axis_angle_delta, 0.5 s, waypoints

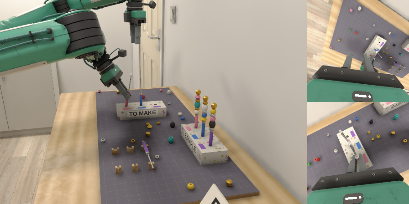R 600 140 99, 55 -16 -82, -29 -96 0, 9. L 658 296 287, 0 -1 -100, 29 -96 1, 32. Base. Camera 497 -869 450, 19 92 -35, 98 -20 0

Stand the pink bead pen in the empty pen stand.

right position: -0.7 0.2 -0.8; rotation: -0.26 -0.97 0.01 7.8; gripper: 0.0
left position: 0.1 0.0 -0.1
base: 0.1 -0.1 0.0
